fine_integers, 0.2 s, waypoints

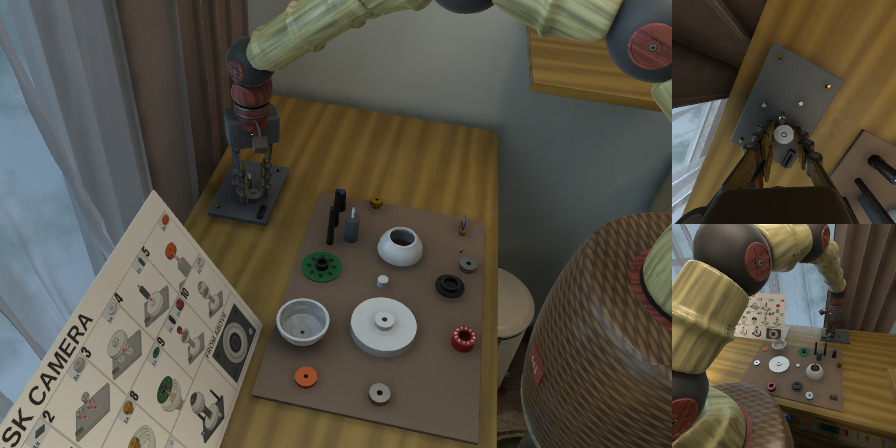R 689 -370 37, 2 1 -100, -94 -35 -2, 29. Camera 541 537 829, -2 -72 -69, -100 -4 6
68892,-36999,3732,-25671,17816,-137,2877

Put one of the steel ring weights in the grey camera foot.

68842,-36943,3712,-25665,17820,-146,4094
